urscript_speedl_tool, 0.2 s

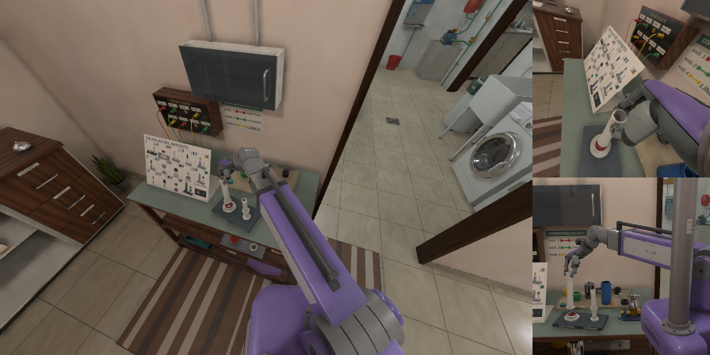R -193 618 526, -30 94 -18, -52 0 85, 21, tips 15 28 122, 24 63 123, 6 65 122, -8 28 65, -16 31 56. Base. Head 4 49. Camera 863, 0 76 66, 100 0 0

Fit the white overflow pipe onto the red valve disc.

speedl(in_tool([-0.007, -0.007, 0.075, 0.00, 0.00, 0.00]), a=5)
rq_move(238)
set_thumb([0.000, 0.000, 0.000])
set_index([0.000, 0.000, 0.000])
set_middle([0.000, 0.000, 0.000])
set_ring([0.000, 0.000, 0.000])
set_little([0.000, 0.000, 0.000])
set_base([0.000, 0.000, 0.00])
set_head([0.00, 0.00])
